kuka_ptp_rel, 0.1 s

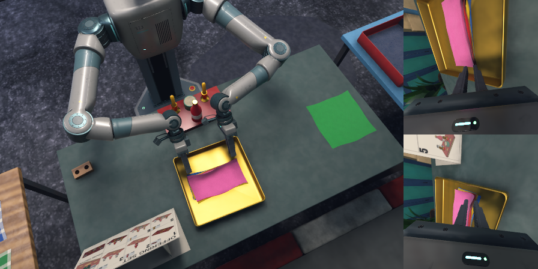R joints 91 27 -108 110 -132 75 7, 689 -98 79, 58 -4 -82, -81 5 -58, 17. L joints 75 33 -86 109 43 -80 -14, 701 117 78, 57 -3 -82, -82 4 -57, 17. Torso joints 679. Base. Camera 1058 -136 1274, -38 12 -92, 41 91 -4

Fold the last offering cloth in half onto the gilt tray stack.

R: PTP_REL {A1 1.07, A2 0.10, A3 1.06, A4 -1.45, A5 5.74, A6 0.02, A7 -3.59}
L: PTP_REL {A1 1.16, A2 -0.53, A3 1.06, A4 -1.56, A5 4.97, A6 -1.60, A7 -1.50}
